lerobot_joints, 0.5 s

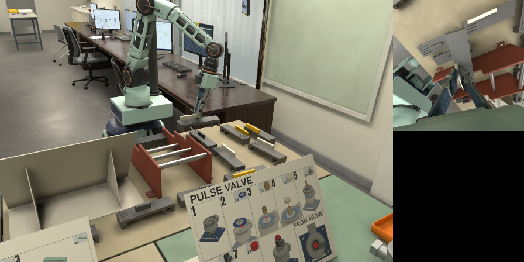R joints -14 15 21 111 -19 67 -38, 387 153 1040, -2 -27 -96, 99 -13 2, 10. Torso joints 365. Base. Camera 1519 -496 1557, -79 45 -42, 49 87 2
{"j1.pos": -13.7, "j2.pos": 14.9, "j3.pos": 21.3, "j4.pos": 110.6, "j5.pos": -19.1, "j6.pos": 67.0, "j7.pos": -38.1, "grip.pos": 7, "t1.pos": 364.8, "forward.pos": 0.0, "left.pos": 0.0, "turn_left.pos": 0.0}

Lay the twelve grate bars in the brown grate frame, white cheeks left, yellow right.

{"j1.pos": -10.5, "j2.pos": 10.4, "j3.pos": 17.3, "j4.pos": 114.7, "j5.pos": -13.8, "j6.pos": 68.2, "j7.pos": -26.7, "grip.pos": 0, "t1.pos": 365.3, "forward.pos": -0.1, "left.pos": 0.0, "turn_left.pos": 0.0}
